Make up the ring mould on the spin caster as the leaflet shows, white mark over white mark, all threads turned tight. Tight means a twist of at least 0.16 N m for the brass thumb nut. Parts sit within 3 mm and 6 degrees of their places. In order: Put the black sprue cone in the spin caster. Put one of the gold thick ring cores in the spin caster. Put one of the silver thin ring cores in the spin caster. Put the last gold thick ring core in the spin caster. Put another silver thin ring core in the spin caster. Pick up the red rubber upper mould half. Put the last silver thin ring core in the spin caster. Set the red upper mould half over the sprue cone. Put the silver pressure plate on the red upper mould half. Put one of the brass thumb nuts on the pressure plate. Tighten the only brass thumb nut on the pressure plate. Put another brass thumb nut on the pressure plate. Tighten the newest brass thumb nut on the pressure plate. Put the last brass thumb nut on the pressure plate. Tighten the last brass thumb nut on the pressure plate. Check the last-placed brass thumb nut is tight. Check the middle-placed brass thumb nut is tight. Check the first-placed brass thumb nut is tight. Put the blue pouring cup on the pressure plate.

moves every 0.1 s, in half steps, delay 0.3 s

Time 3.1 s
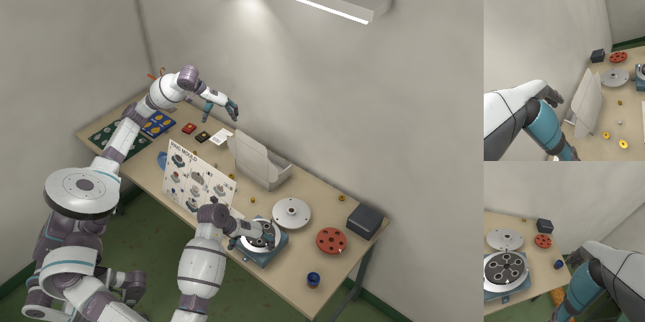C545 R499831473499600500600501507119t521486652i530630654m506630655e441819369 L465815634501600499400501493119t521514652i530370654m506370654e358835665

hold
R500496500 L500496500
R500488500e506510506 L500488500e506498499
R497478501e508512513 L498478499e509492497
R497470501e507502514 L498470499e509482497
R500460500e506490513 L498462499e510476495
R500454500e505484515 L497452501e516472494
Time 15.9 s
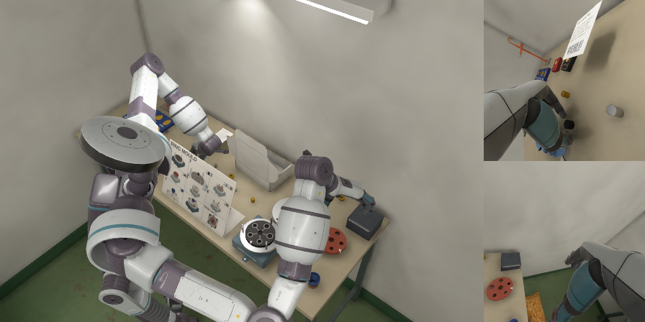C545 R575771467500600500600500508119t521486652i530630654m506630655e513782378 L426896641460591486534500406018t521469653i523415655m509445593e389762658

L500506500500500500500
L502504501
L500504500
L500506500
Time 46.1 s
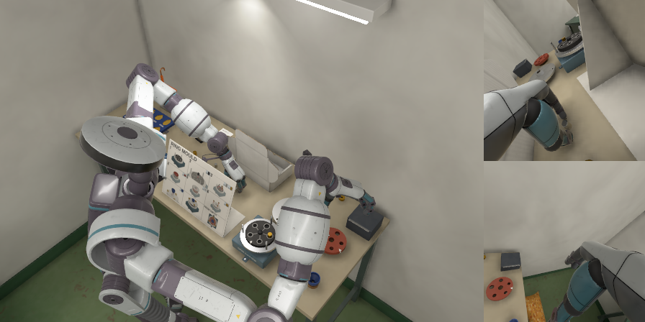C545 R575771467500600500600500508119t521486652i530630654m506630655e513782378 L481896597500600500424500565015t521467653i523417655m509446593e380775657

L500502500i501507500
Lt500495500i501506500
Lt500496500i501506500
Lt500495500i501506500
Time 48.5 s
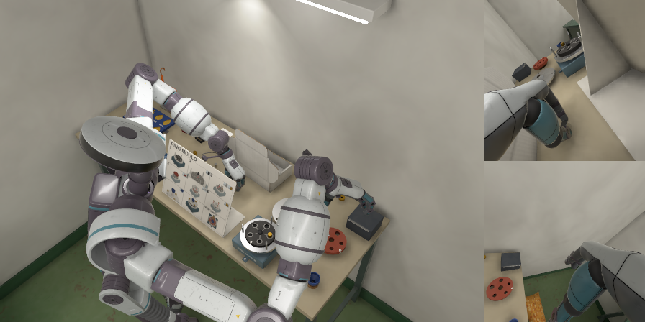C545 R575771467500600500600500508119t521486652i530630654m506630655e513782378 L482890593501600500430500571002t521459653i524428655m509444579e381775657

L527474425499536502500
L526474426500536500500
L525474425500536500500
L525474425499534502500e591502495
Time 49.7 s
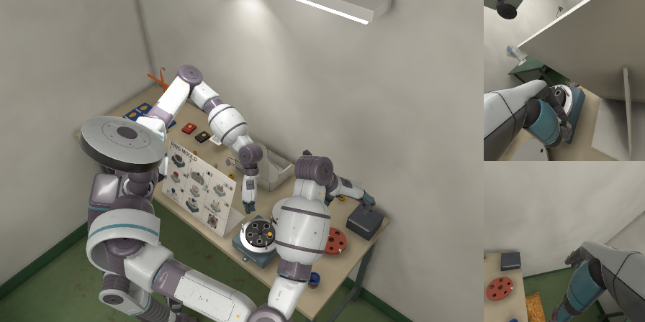C545 R575771467500600500600500508119t521486652i530630654m506630655e513782378 L499873545500600500501500600002t521459653i524428655m509444579e437777652

L517490449499524502500
L512498463498516499500
L508510481498508499500
L501516496500504500500
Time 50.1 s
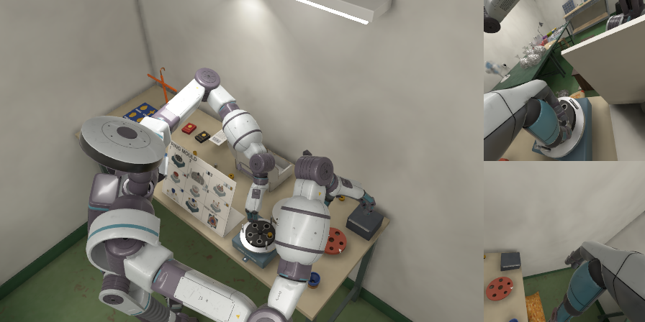C545 R575772467500600500600500508119t521486652i530630654m506630655e513782378 L503870531499600500522500597002t521459653i524428655m509444579e455777645

hold
L500502500
hold
hold
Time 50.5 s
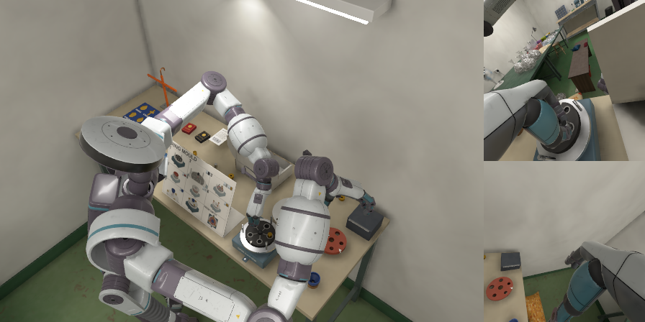C545 R575771467500600500600500508119t521486652i530630654m506630655e513782378 L504872529500600500527500596002t521459653i524428655m509444579e459778642

hold
L499502502
L499504502
L499506502
L500506500
L500508500
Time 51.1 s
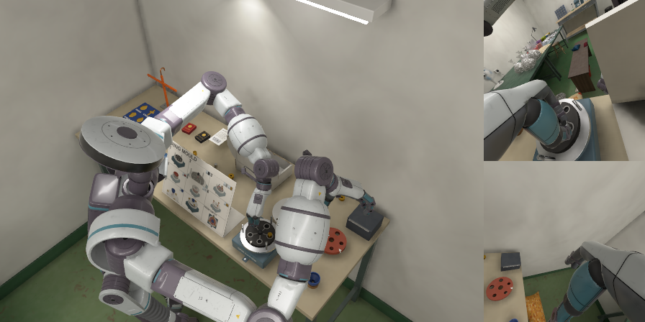C545 R575771467500600500600500508119t521486652i530630654m506630655e513782378 L504872529500600500527500596002t521459653i524428655m509444579e459779642

L500510500
hold
hold
hold
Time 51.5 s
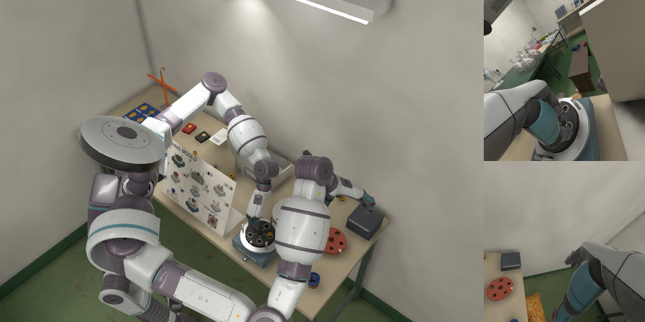C545 R575771467500600500600500508119t521486652i530630654m506630655e513782378 L504874529500600500527500596002t521458653i524428655m509444579e459780642

Lt501493499i501508498
Lt500499500i500501500
Lt500501500i500499500
hold
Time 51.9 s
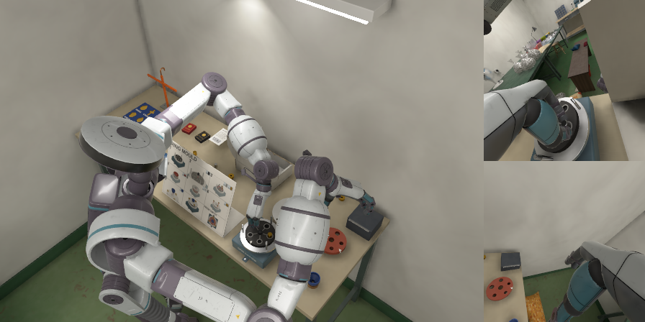C545 R575771467500600500600500508119t521486652i530630654m506630655e513782378 L504874529500600500527500596002t521459653i524428655m509444579e459780642

Lt500501500
Li500499500
L500500500t500504500i499496500
Lt501505500i499492500m500499504
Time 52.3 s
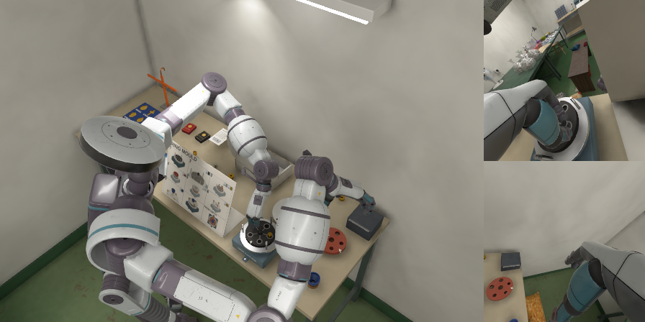C545 R575771467500600500600500508119t521486652i530630654m506630655e513782378 L504874529500600500527500596005t521461653i524426655m509444579e459780642

Li499491500m500502508
Lt500501500i499493499m500501505
Lt500499500i500497499m500501508
Li500501500m500500507
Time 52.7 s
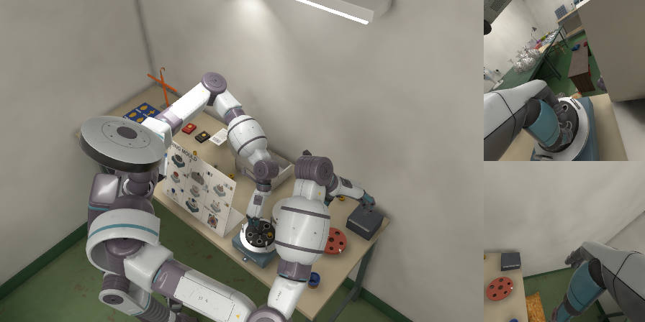C545 R575771467500600500600500508119t521486652i530630654m506630655e513782378 L503874529500600500527500596013t521465653i523419655m509445583e459780642

Li500503501
hold
hold
L501482503e497482505
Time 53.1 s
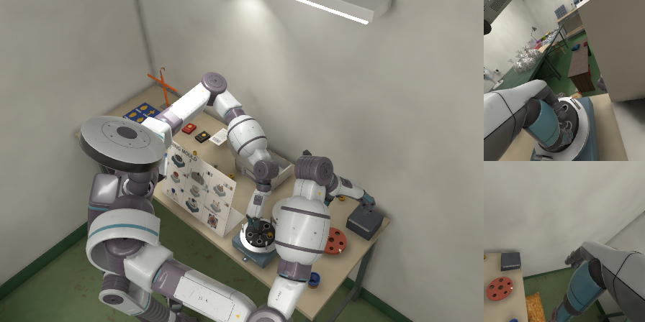C545 R575771467500600500600500508119t521486652i530630654m506630655e513782378 L504874529500600500527500596012t521464653i523418655m509446592e459780642

L500464512500496500500t500502500i500499499
L494462542500484500500t500504500i500496499
L485472574501474503500t500504500
L480478597501468503500
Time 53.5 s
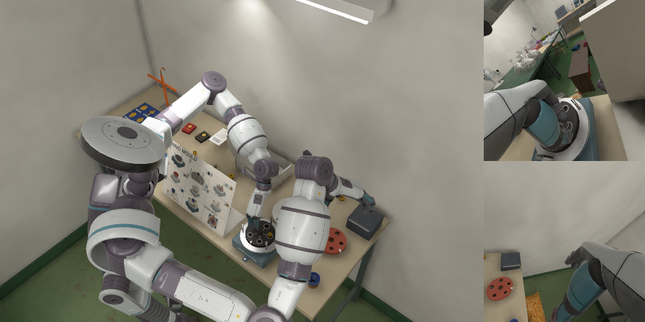C545 R575772467500600500600500508119t521486652i530630654m506630655e513782378 L504870530500600500526500597012t521465653i523419655m509446592e457777643

L480482604501466503500e378488545
L477484605499466504500e372490539
L475486601499466504500e371496530
L464492599501470503500
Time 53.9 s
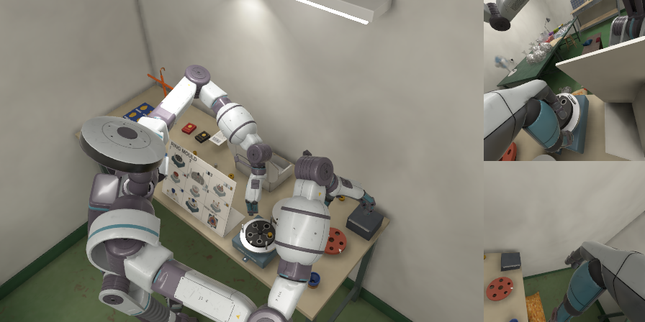C545 R575771468500600500600500508119t521486652i530630654m506630655e513782378 L500865549499600500504500600018t521469653i523416654m509445592e434775653

L457494596502474501500
L444498593502476501500
L438502588502480501500
L434504583500484500500
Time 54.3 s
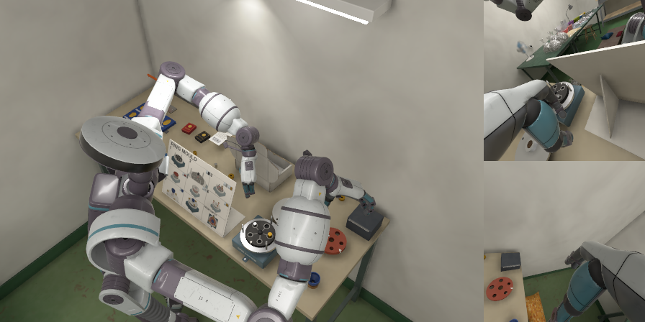C545 R575771467500600500600500508119t521486652i530630654m506630655e513782378 L493863571497600499481501598018t521469653i523415654m509445592e405775658

L432506579501484498500e371506483
L425510578503486499500e373508475
L423510574503490499500e384504470
L423510574500492500500e389500466
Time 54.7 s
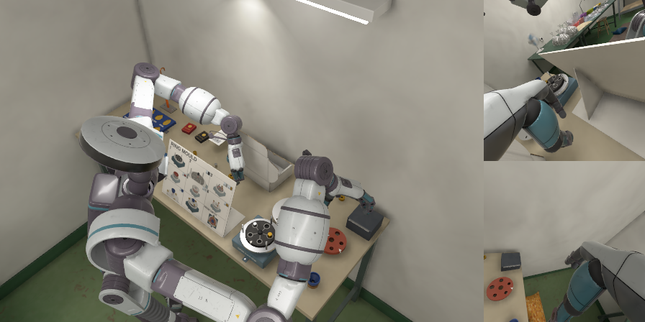C545 R575771467500600500600500508119t521486652i530630654m506630655e513782378 L477864591498600499466501594018t521469653i523415654m509445592e376775656

L425510578500492500500e401502462
L429508580502494501500e413500462
L430508581502496501500e426498464
L434508583e432500465
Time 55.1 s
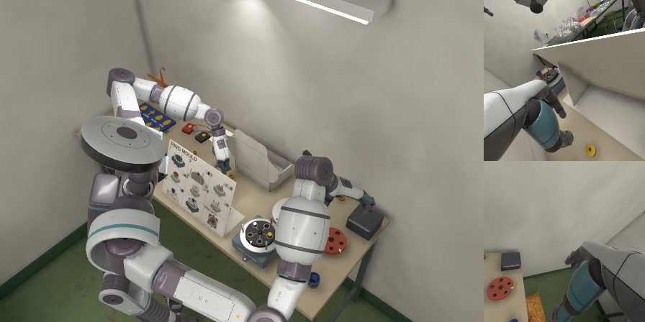C545 R575771467500600500600500508119t521486652i530630654m506630655e513782378 L462866606499600499460501592018t521469653i523415654m509445592e351776649

L439508587502500501500e446502470
L442508589e459500475
L444506593502504501500e472500481
L449504596502506501500e483502489
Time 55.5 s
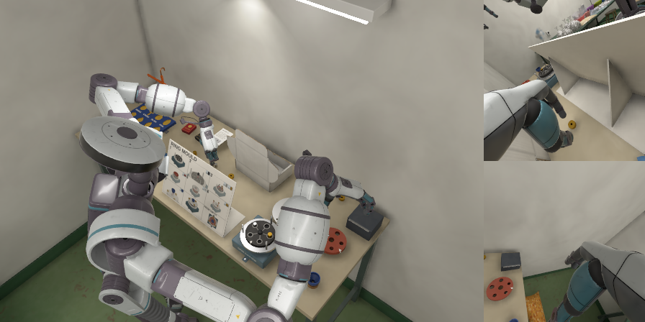C545 R575771467500600500600500508119t521486652i530630654m506630655e513782378 L448867624500600499458501591018t521469653i523415654m509445592e336776641

L452506595502506501500
L455516595502508501500
L455528590502508501500
L465548575502506501500e518510512
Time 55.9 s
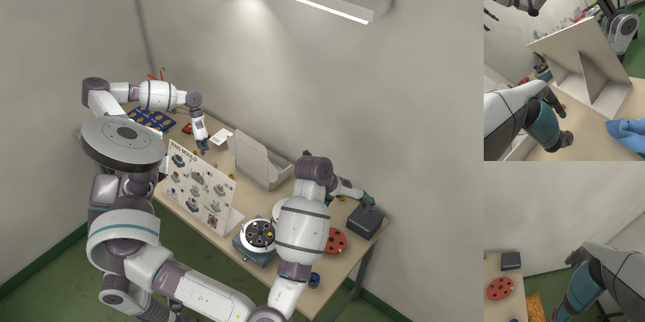C545 R575771467500600500600500508119t521486652i530630654m506630655e513782378 L436868644501600499461501592018t521469653i523415654m509445592e331777637

L475564557502504501500e523516515
L486568536502504501500e526518515
L494562517
L498548506
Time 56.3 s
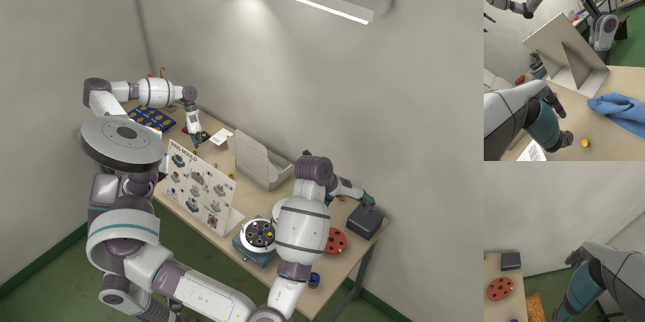C545 R575771467500600500600500508119t521486652i530630654m506630655e513782378 L428878660501600499465501594018t521469653i523415654m509445592e334779639

L503530502
L500516500
L498506499
hold
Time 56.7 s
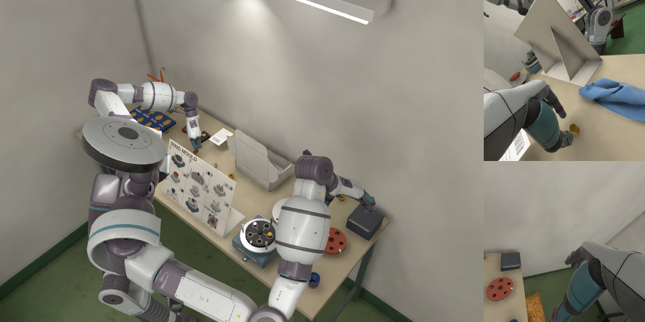C545 R575771467500600500600500508119t521486652i530630654m506630655e514782378 L428889663501600499466501594018t521469653i523415654m509445592e338782641

hold
L496508499502500501500
L491518499
L494522498
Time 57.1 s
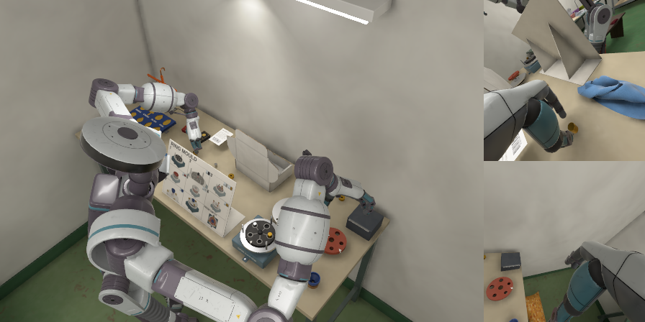C545 R575771467500600500600500508119t521486652i530630654m506630655e513782378 L427890663501600500466500594018t521469653i523415654m509445592e338782642

L498522499
L500520500
L500516500
L500508500
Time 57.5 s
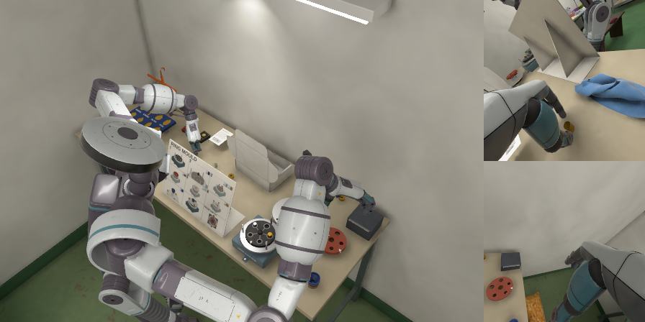C545 R575771467500600500600500508119t521486652i530630654m506630655e514782378 L426894663500600500466500594018t521469653i523415654m509445592e339782642

hold
L500500500
Lt500496500i500501501
Lt500494500i500502501
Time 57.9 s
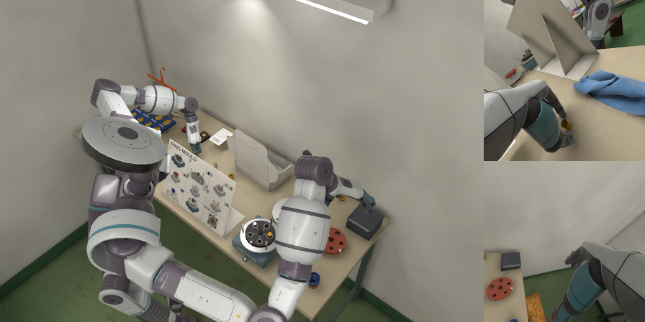C545 R575771467500600500600500508119t521486652i530630654m506630655e514782378 L426896663500600500466500594018t521469653i523415654m509445592e340783642

Li500504500
Lt500496500i500506500
Lt500496500i500506500
Li501505500
Lt500496500i501506500
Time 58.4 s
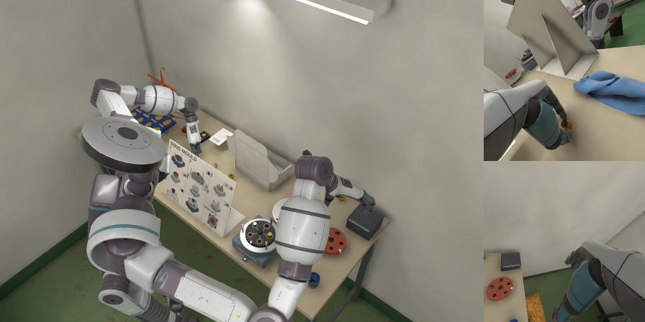C545 R575771467500600500600500508119t521486652i530630654m506630655e514782378 L426896663500600501466500594010t521463653i523419655m509445592e340783642

Lt500500499i500502500
Lt501496498i501505498m500500499
Lt501491498i501509497m500501496
Lt501488497i502511496
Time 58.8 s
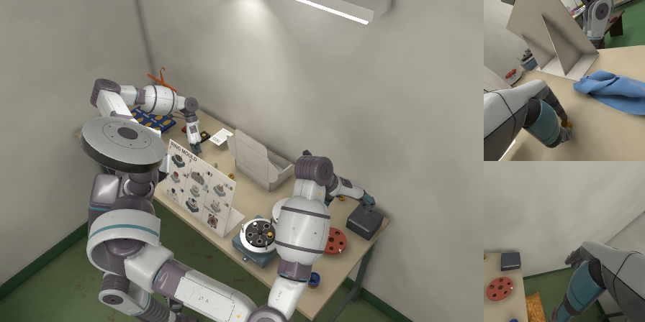C545 R575771467500600500600500508119t521486652i530630654m506630655e514782378 L426896663500600501466500594006t521461653i524424656m509445592e340783642

Lm500500496
Lm500500496
Lm500500496
Lm500500496
